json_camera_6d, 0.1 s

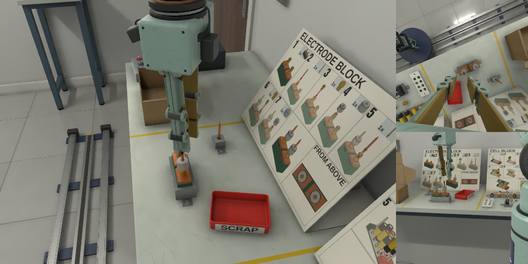R -24 3 635, 3 78 62, 33 -59 73, 36. Camera 574, -1 -78 -62
{"arm": {"position": [-0.024, 0.003, 0.635], "rotation": [-0.942, -0.188, 0.277, 0.333, -0.591, 0.734], "gripper": 0.036}}

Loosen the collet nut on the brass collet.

{"arm": {"position": [-0.033, 0.001, 0.643], "rotation": [-0.931, -0.223, 0.290, 0.366, -0.582, 0.726], "gripper": 0.036}}
